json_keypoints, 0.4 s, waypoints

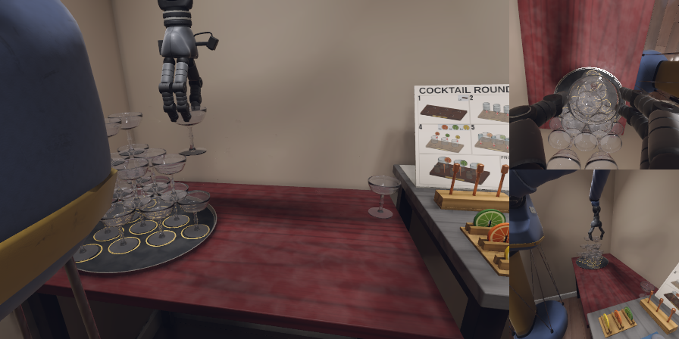R 659 -8 347, 0 -1 -100, -100 -5 0, 80, tips 0 -54 176, 15 49 178, -15 49 178. Camera -13 -315 446, 92 20 -34, 21 -98 -3
{"arm": {"points": [659.3, -6.9, 467.5, 709.3, -5.8, 347.4, 608.9, -10.4, 347.6], "thumb": [0.0, -53.8, 176.4], "index": [15.2, 49.1, 177.9], "middle": [-15.2, 49.3, 177.8]}}

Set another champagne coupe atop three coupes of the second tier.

{"arm": {"points": [664.3, 83.9, 491.5, 707.0, 89.1, 371.5, 622.0, 78.3, 371.4], "thumb": [0.0, -44.1, 175.5], "index": [15.2, 40.4, 177.1], "middle": [-15.2, 40.5, 176.9]}}
